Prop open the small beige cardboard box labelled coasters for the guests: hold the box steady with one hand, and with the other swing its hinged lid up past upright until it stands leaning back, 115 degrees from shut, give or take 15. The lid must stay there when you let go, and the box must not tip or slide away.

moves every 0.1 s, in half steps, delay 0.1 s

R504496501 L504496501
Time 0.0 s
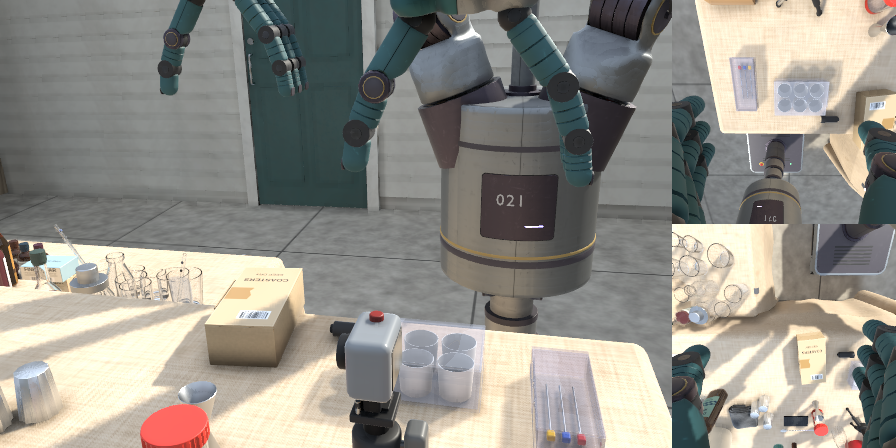C519 R454526519500600500596500473202t500381732i537616735m500616735r463616735e512390603 L533537411500600500404500527201t500620732i537383734m500383734r463383734e605418493

Rt500512505i500494503m500494503r500494503
Rt500550516i500470511m500470511r500470511
Rt500603513i500435516m500435516r500435516
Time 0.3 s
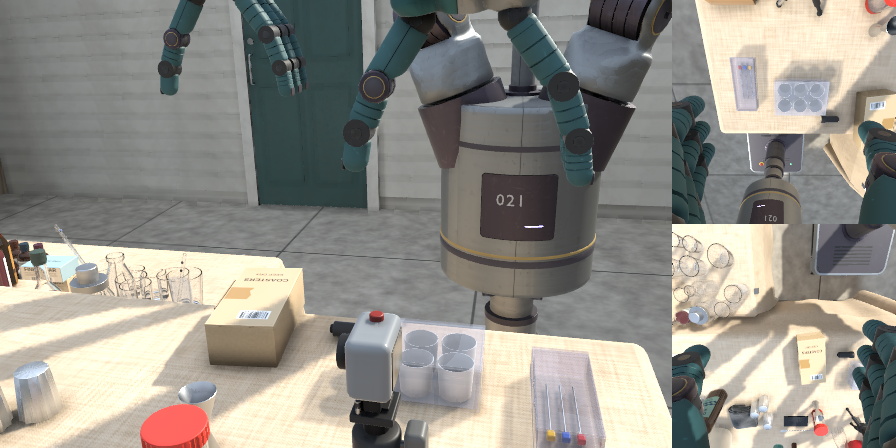C519 R454526519500600500596500473200t500386734i537614736m500614736r463614736e512390603 L533537411500600500404500527201t500620732i537383734m500383734r463383734e605418493

Rt500643490i500421512m500421512r500421512
Rt500641462i500428504m500428504r500428504
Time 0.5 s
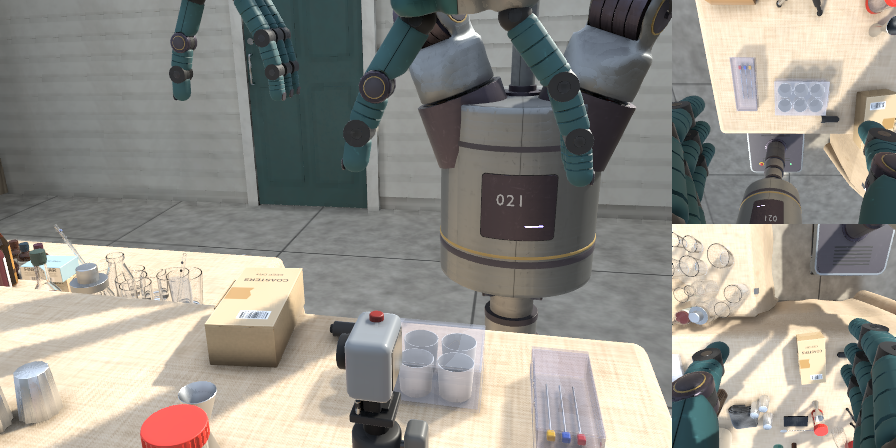C519 R454526519500600501596500473139t500422746i537589745m500589745r463589745e512390603 L533537411500600500404500527201t500620732i537383734m500383734r463383734e605418493

Ri500457499m500457499r500457499
Rt500540477i500488500m500488500r500488500
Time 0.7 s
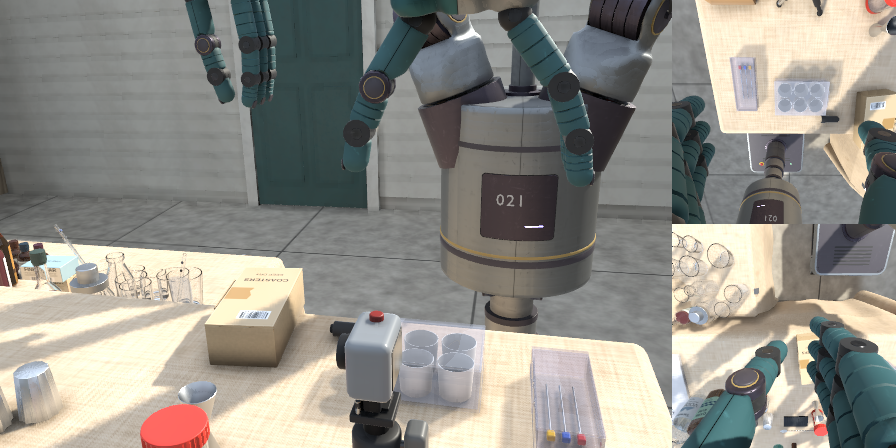C519 R454526519500600501596500473000t500523734i537530751m500542752r463530751e512390603 L533537411500600500404500527201t500620732i537383734m500383734r463383734e605418493

Rt500516489i500499499m500479497r500499499
Rt500507494i500488487m500461484r500488487
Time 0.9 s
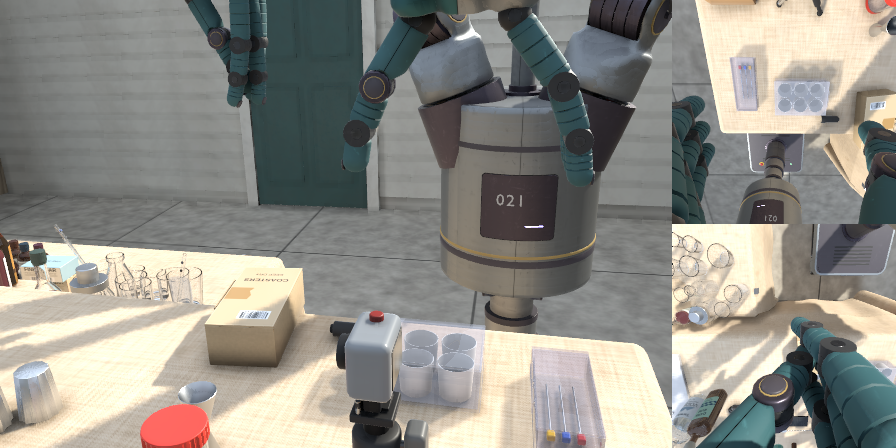C519 R454525519500600500596500473000t500531730i537523750m500552753r463523750e512390603 L533537411500600500404500527201t500620732i537383734m500383734r463383734e605418493

Rt500488499i500487458m500462458r500487458
Rt500479499i500492433m500471430r500492433
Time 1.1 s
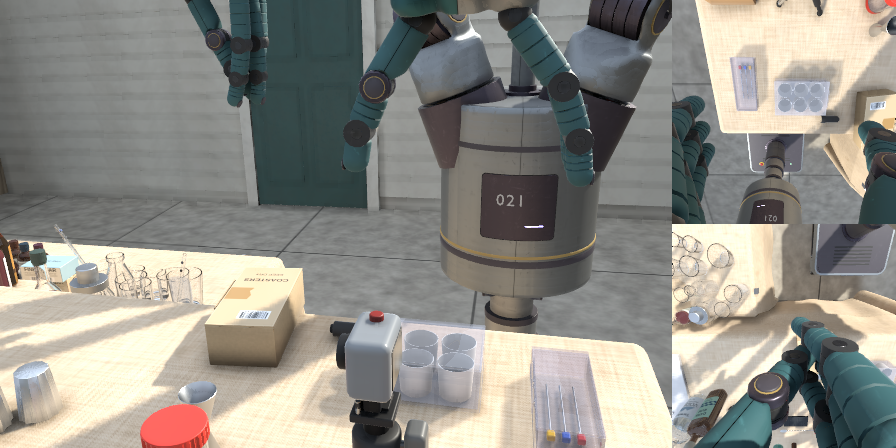C519 R454525519500600500596500473000t500529731i537518748m500547751r463518748e512390603 L533537411500600500404500527201t500620732i537383734m500383734r463383734e605418493

Rt500468502i500510440m500470434r500510440
Ri500512470m500470447r500512470
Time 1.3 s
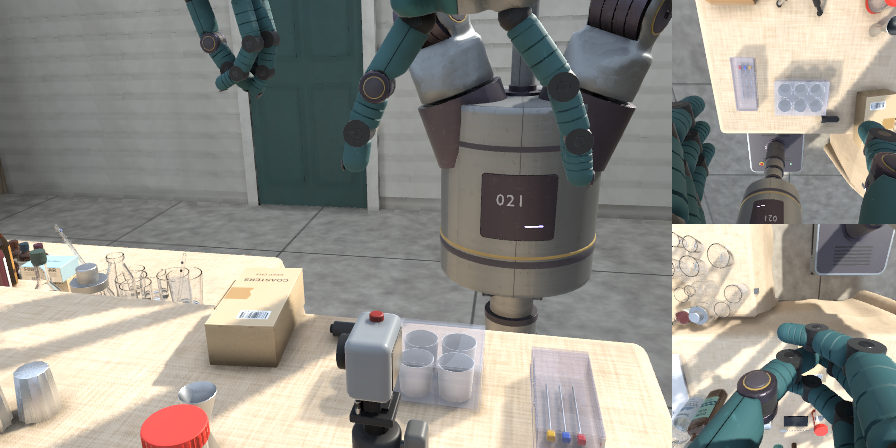C519 R454525519500600500596500473000t500531717i537505696m500550726r463505696e512390603 L533537411500600500404500527201t500620732i537383734m500383734r463383734e605418493

Rt500478507i500509493m500481468r500509493
Rt500490502i500504495m500501494r500504495
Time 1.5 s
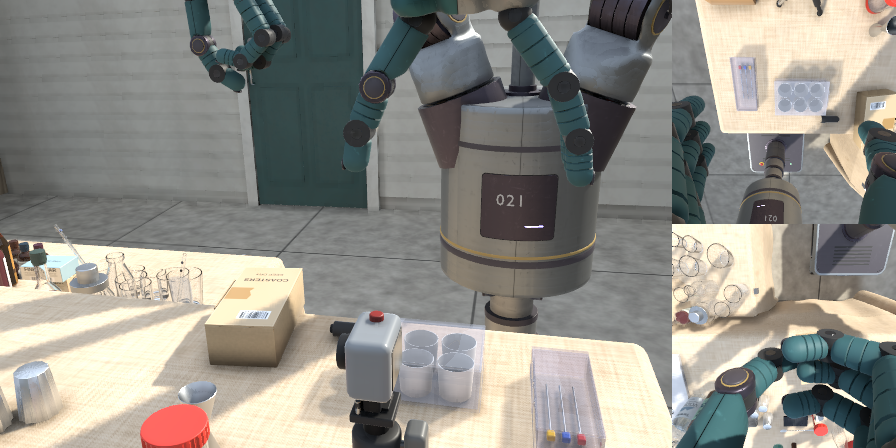C519 R454525519500600500596500473000t500504729i537514678m500520682r463514678e512390603 L533537411500600500404500527201t500620732i537383734m500383734r463383734e605418493

Rt500496501m500501493
Rt500498502i500502496m500498494r500502496 Li500497499r500497499
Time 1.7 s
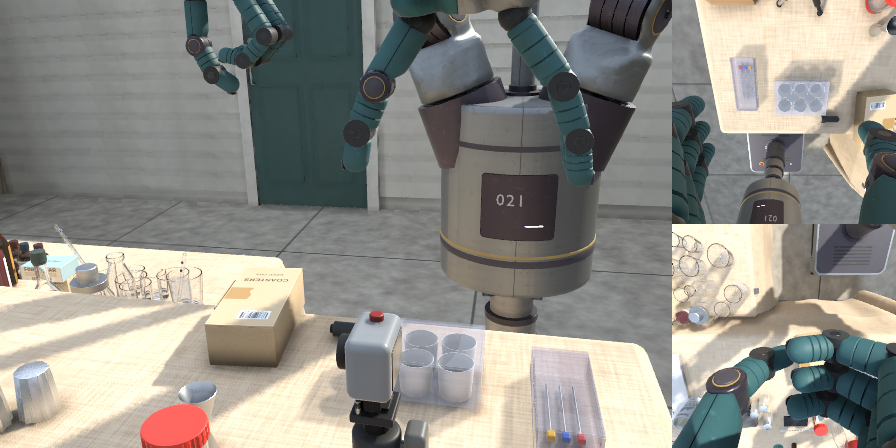C519 R454526519500600500596500473000t500499729i537516676m500522680r463516676e512390603 L533537411500600500404500527201t500620732i537383734m500383734r463383734e605418493

Ri500501499m500498495r500501499 Li500483493r500483493
Rt500501501 Li500472487r500472487
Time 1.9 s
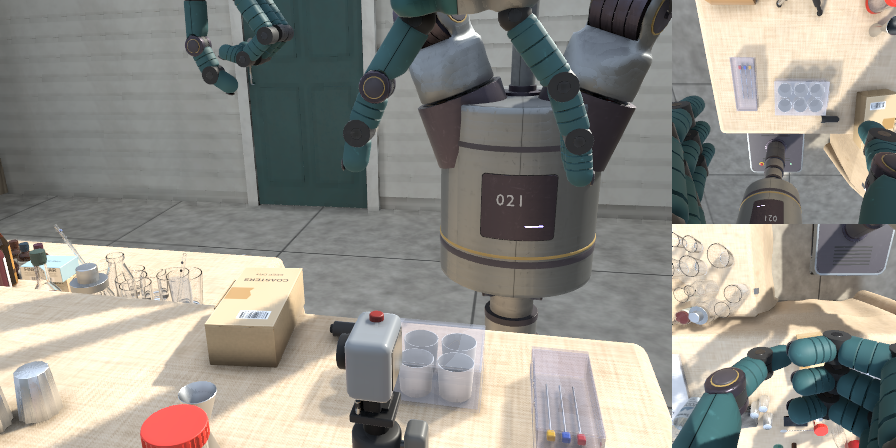C519 R454526519500600500596500473000t500498731i537517673m500520675r463517673e512390603 L533537411500600500404500527201t500620732i537382734m500383734r463382734e605418493

Rm500499499 Li500463478r500463478
hold
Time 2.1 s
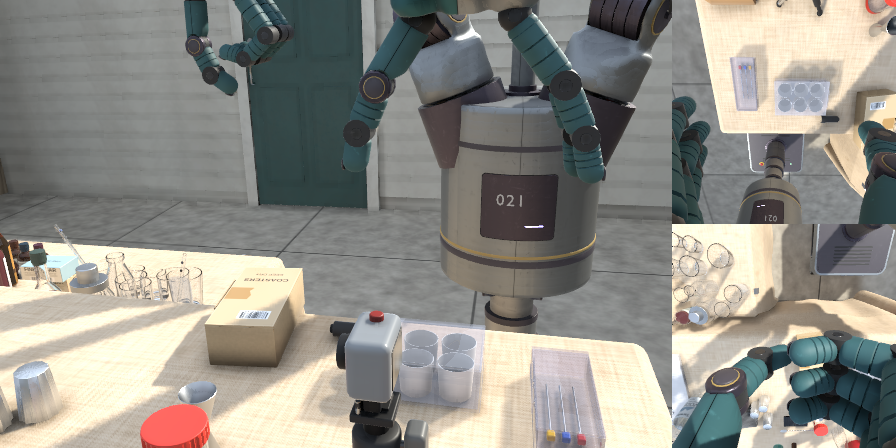C519 R454526519500600500596500473000t500498731i537518673m500520674r463518673e512390603 L533537411500600500404500527201t500620732i537368728m500383734r463368728e605418493

Rm500499500 Li500480484r500480484
hold
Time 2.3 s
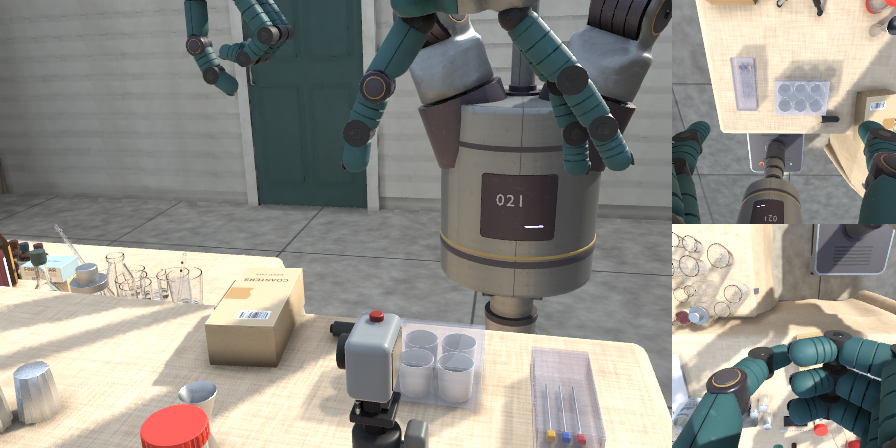C519 R454526519500600500596500473000t500499731i537517673m500519674r463517673e512390603 L533537411500600500404500527201t500620732i537344713m500383734r463344713e605418493

Rt500501501m500498499
Lt500499500m500501500
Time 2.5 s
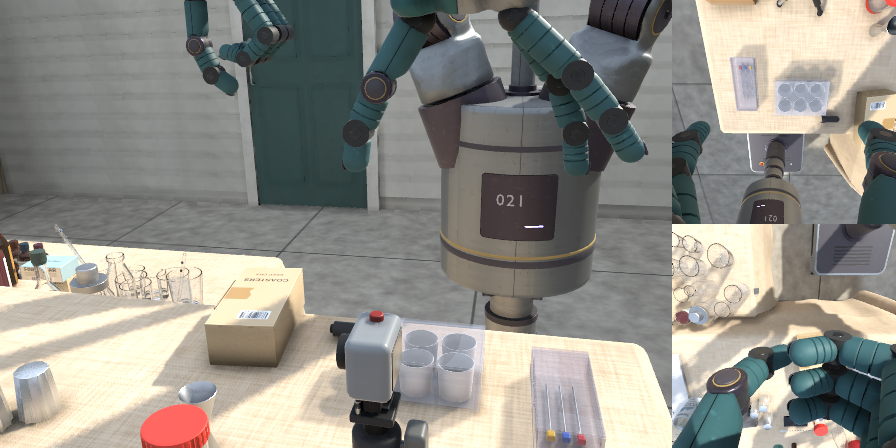C519 R454526519500600500596500473000t500499731i537517673m500519674r463517673e512390603 L533537411500600500404500527201t500620732i537337707m500383734r463337707e605418493

R501498498 L503498510499506502500t500494500m500506500
R499498491t500501500 L501502520497514503500t500488500m500512500
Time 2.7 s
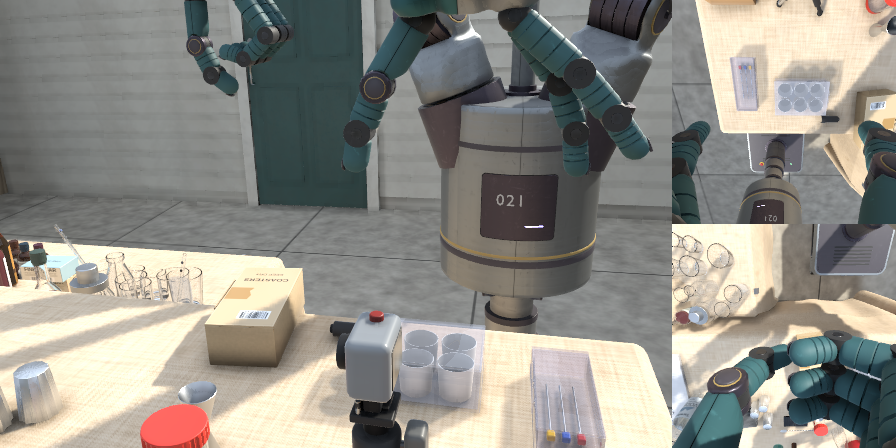C519 R454526519500600500596500473000t500499732i537517673m500518673r463517673e511390602 L533537411500600500404500528201t500619732i537336706m500384735r463336706e605418493

R497500480499500497500 L498506532495522502500t500489500m500512500
R494500472 L495508545492530503500t500490500m500511500
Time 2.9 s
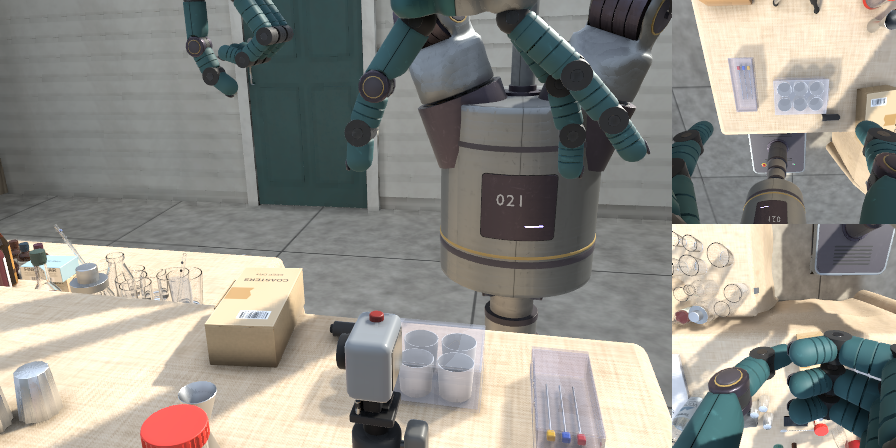C519 R454526518501600501596500473000t500500732i537517673m500518673r463517673e511391602 L533538413499600499405499532195t500613732i537336706m500390735r463336706e606417494

R489504461498498495500 L491512557488542504500t500493500m500511500
R488506453498498495500 L491514567486550503500t500494500m500511500
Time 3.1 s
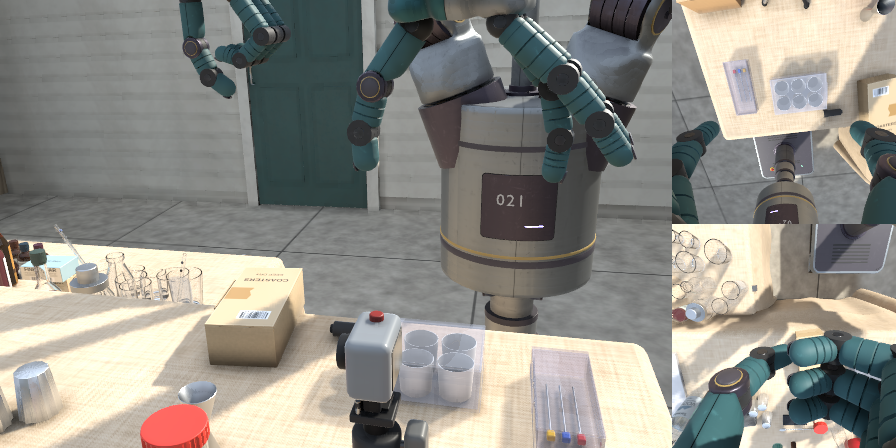C519 R452526514502600500596498473000t500500732i537517673m500518673r463517673e507392597 L532540419497600495411500546178t500606732i537336706m500399735r463336706e610412498

R486508447498498495500 L489518577487556501500t500494500m500511500
R486510443497498497500 L487520583485562500500t500493499m500511500
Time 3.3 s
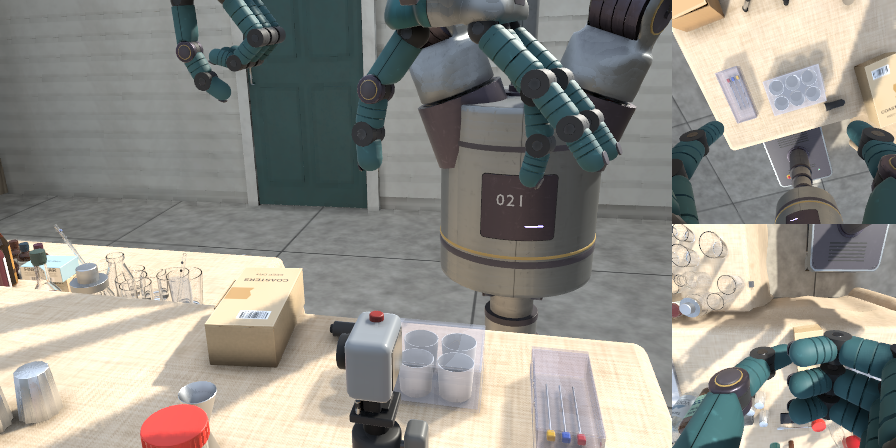C519 R451527510505600500596496474000t500500732i537517673m500518673r463517673e504393595 L531541424495599491420501559170t500603733i537336706m500405735r463336706e611409501

R485512440495500496500 L486524585484564498500t500492499m500511500
R485512440495500496500 L484524586483562495500t500492499m500504500
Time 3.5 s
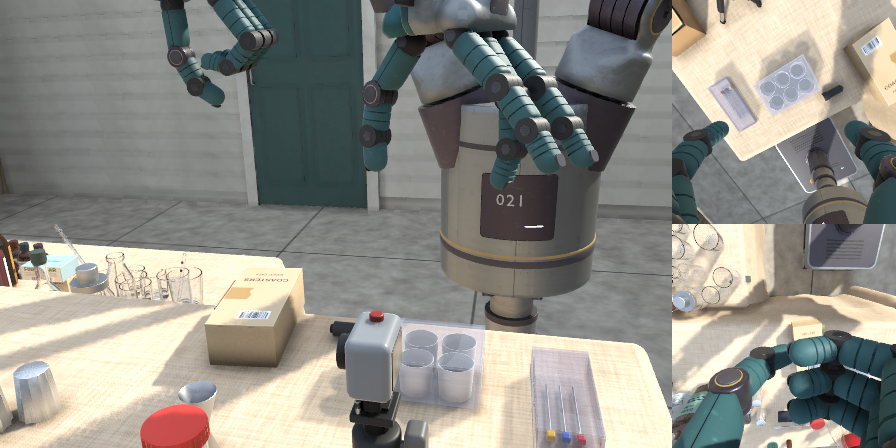C519 R449529502507600500597493475000t500500732i537517673m500518673r463517673e498396586 L528545435491598485441507581156t500598732i537336706m500413735r463336706e615404507

R484514442495498496500 L481526583483560495500t500492500m500504500
R486516443495498496500 L478526584483562493500t500491500
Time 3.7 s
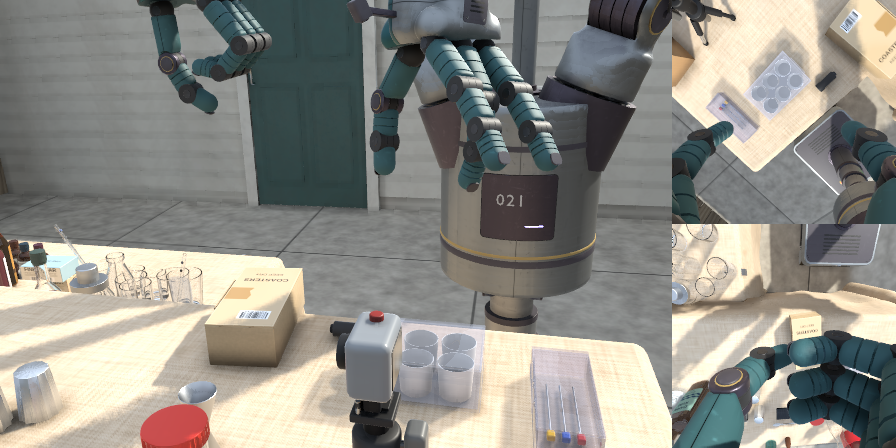C519 R447531495510599499596490475000t500500732i537517673m500518673r463517673e494399581 L526548444489597480463515592148t500593732i537336706m500416735r463336706e616401511

R486518443495498496500 L477526581482562491500t500501500m500501500
R486518443 L474528578480560490500t500497501i500502503m500511500r500502503e472496528
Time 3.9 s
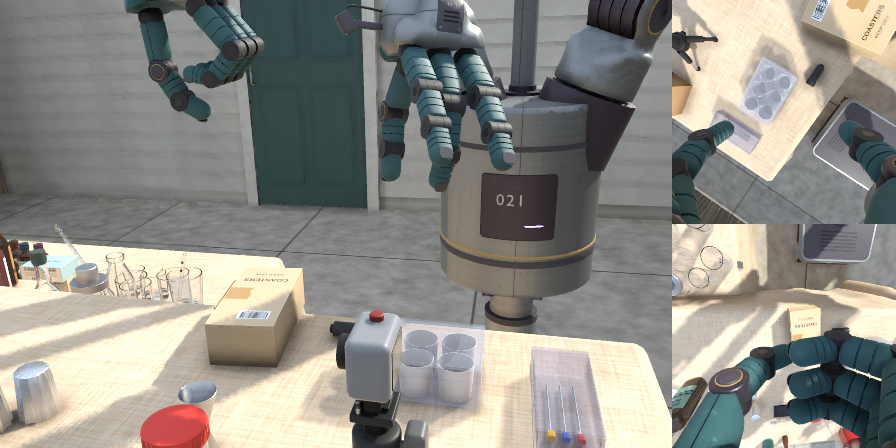C519 R445532490512599498596488476000t500500732i537517673m500518673r463517673e492400578 L523550450487596477481521596144t500590732i537336706m500418735r463336706e615400513

R486520443494500498500 L470532576479560488500t500499500i500499500m500501500r500499500e461500528
R488522444495500496500 L468532576480560486500t500494500
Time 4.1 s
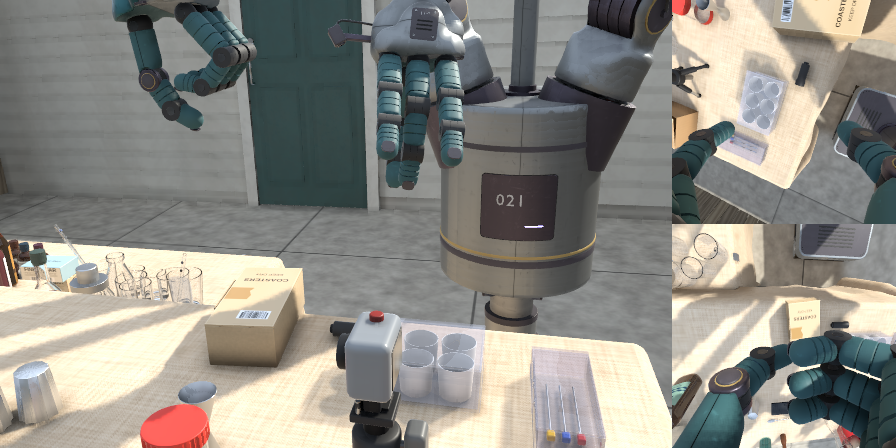C519 R444535484514599498596486476000t500500732i537517673m500518673r463517673e488404572 L520554458484595472505529596142t500590732i537336706m500419735r463336706e613399517

R487526446495498496500 L465532572478558485500
R489530446494498498500 L460534568476558484500
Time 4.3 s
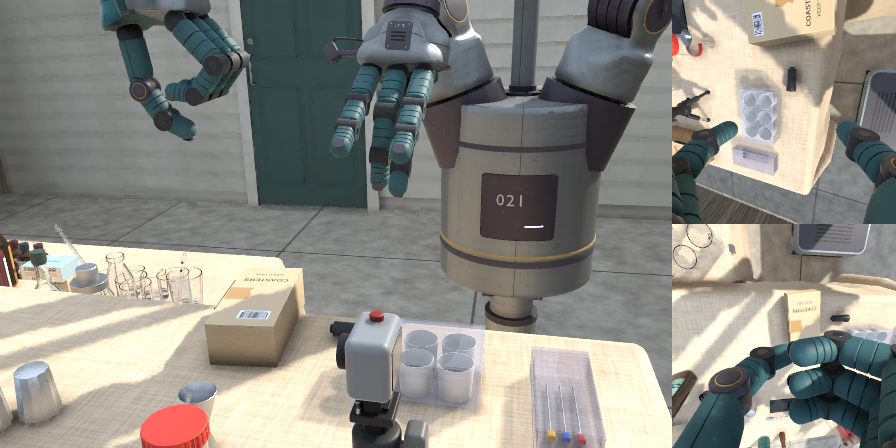C519 R441538476517599497596483477000t500500732i537517673m500518673r463517673e482410564 L515559468481593467534537586138t500587732i537336707m500420735r463336707e605399524

R492534450494500498500 L455536566477558482500
R493536452494500498500 L451538560478556480500i500500499
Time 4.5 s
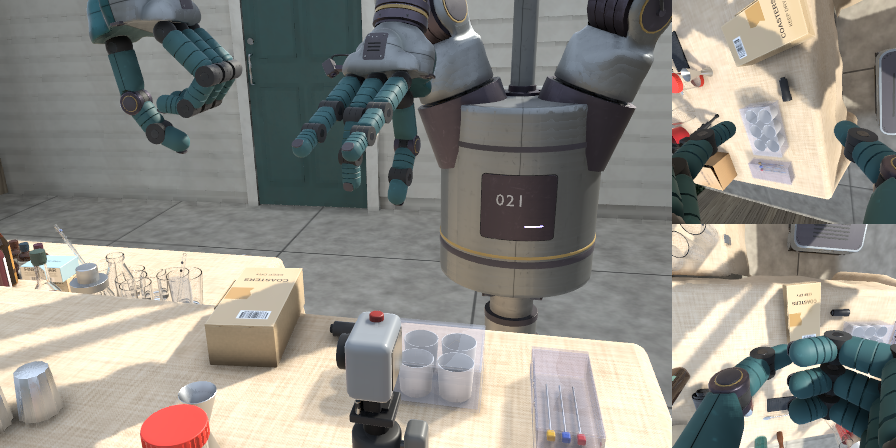C519 R440542470519598496596481478000t500500732i537517673m500518673r463517673e479414559 L510563475479591463555542572137t500585732i537336707m500419735r463336707e597400530

R493542457496498499500 L447540552476556480500
R496548462496498499500 L441540546474556479500i500498498
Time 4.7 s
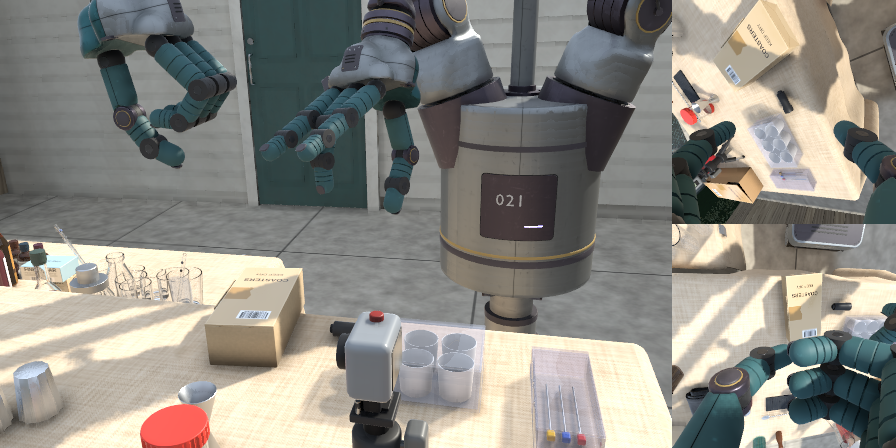C519 R439546464520598496595479478000t500500732i537517673m500518673r463517673e476419555 L504567481478589460573542554137t500585732i537338709m500419735r463336707e589403536

R499552470494500498500 L436540537474556479500i500496497
R502556479494500498500 L431538529475556477500i500496496
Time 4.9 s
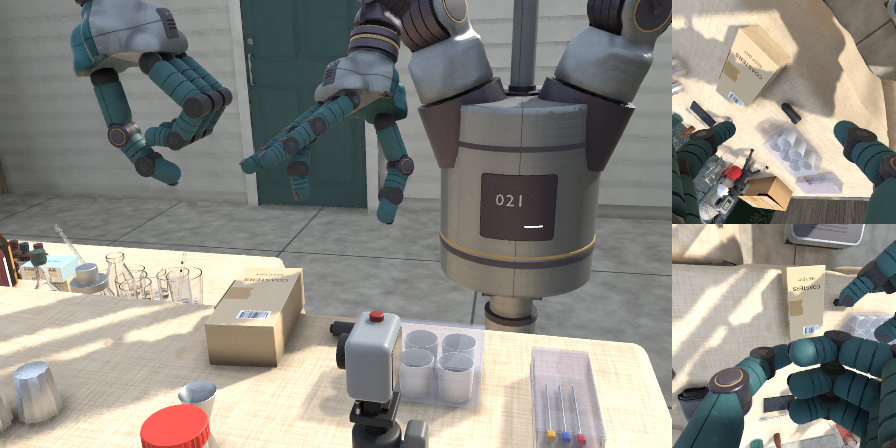C519 R438552460522597496595477479000t500500732i537517673m500518673r463517673e474423551 L497572486476587457586540532137t500585732i537341711m500419735r463336707e580407541

R503556488 L431538518475552477500i500496496
R509556495496498499500 L432534508476550478500
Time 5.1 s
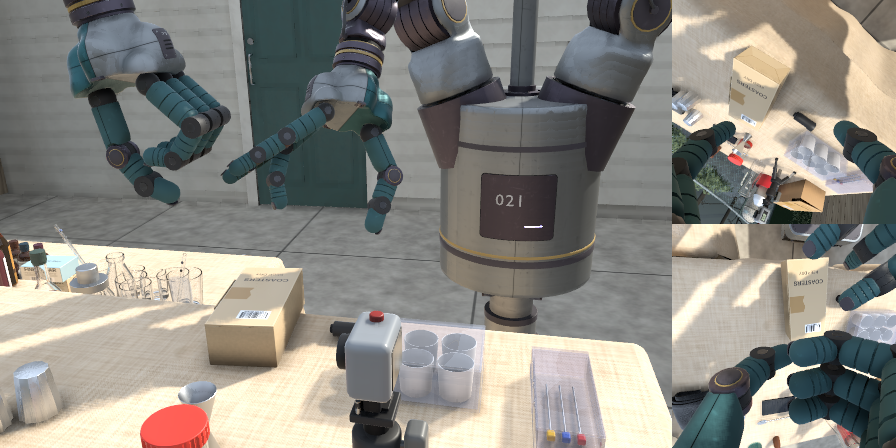C519 R438559458524597495595476480000t500500732i537517673m500518673r463517673e471427549 L490577489475585454594533509137t500585732i537338709m500419735r463336707e572412543

R509548504 L438530499479546481500
R512542509496500499500 L445524493481538484500
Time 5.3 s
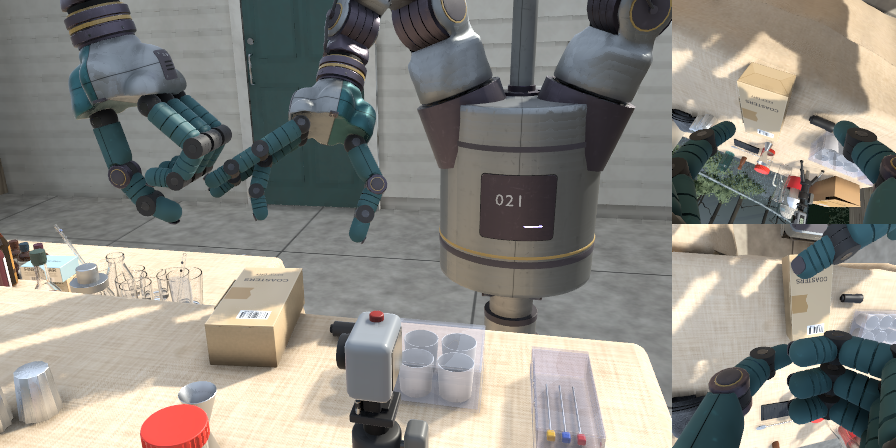C519 R439564457524597494595475480000t500500732i537517673m500518673r463517673e470428548 L484580489475584452596525494137t500585732i537337707m500419735r463336707e569415543

R511532511 L454518491484532487500
R510526513 L462512492487526489500
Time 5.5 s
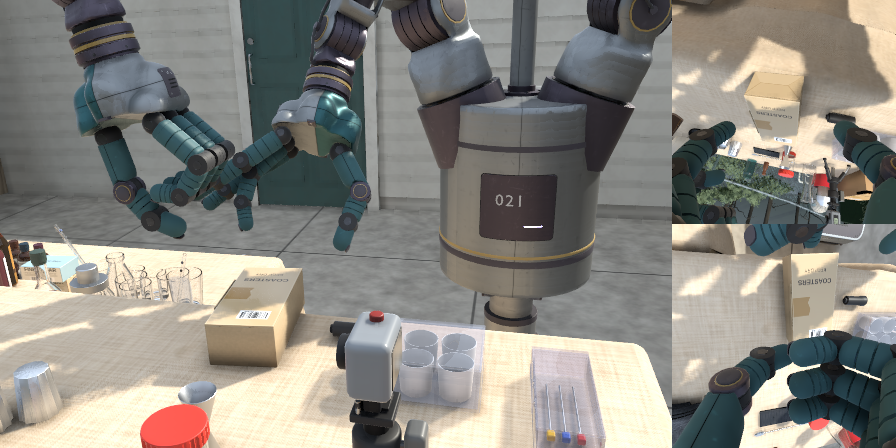C519 R439569458525597494595474481000t500500732i537517673m500518673r463517673e469430548 L478584488474583450596517477137t500585732i537336707m500419735r463336707e564420544

R509518510 L472506489490520492500
R506512507 L480504490493514495500
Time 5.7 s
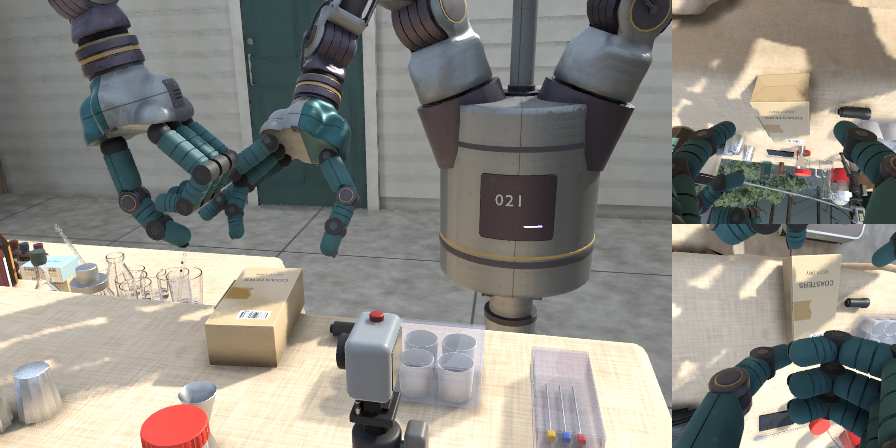C519 R440573459525597493595474481000t500500732i537517673m500518673r463517673e468430548 L472586487473582449593508464137t500585732i537336707m500419735r463336707e560424543

R505506504500498500500 L490500494496508499500
R503500503
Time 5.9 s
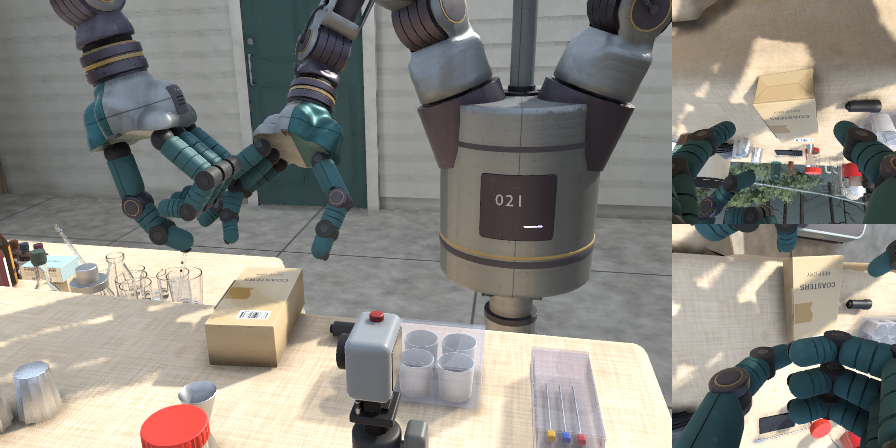C519 R441575460525597493595474481000t500500732i537517673m500518673r463517673e468430548 L471587486473581448592506461137t500585732i537336707m500419735r463336707e559425543

hold
hold
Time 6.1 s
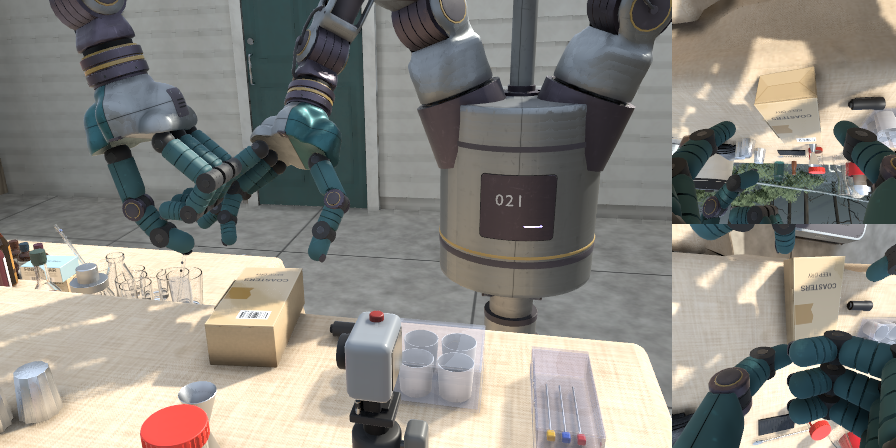C519 R441575460525596493595474482000t500500732i537517673m500518673r463517673e468431548 L470587486472581448591505459137t500585732i537336707m500419735r463336707e559425543

hold
hold
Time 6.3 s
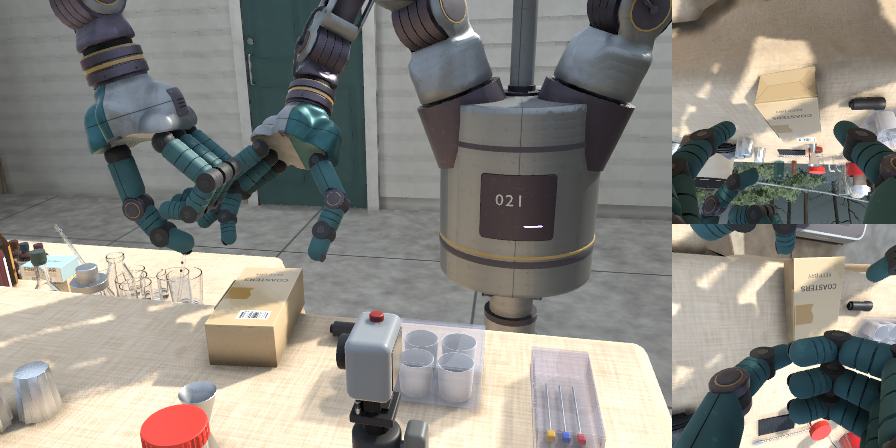C519 R441575460525596493595474481000t500500732i537517673m500518673r463517673e468431548 L470587486472581448591506460137t500585732i537336707m500419735r463336707e559425543

R504494501
R506492502 L504494501
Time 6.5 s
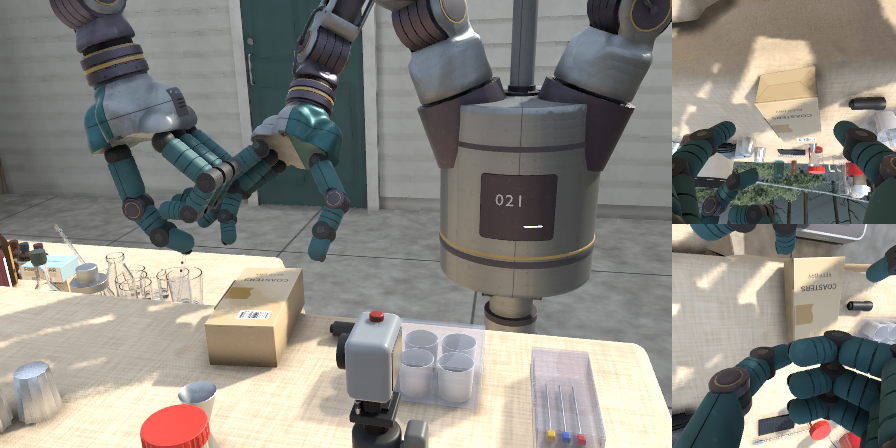C519 R441575460525596493595474481000t500500732i537517673m500518673r463517673e468431548 L470587486472581448591506460137t500585732i537336707m500419735r463336707e559425543

hold
hold
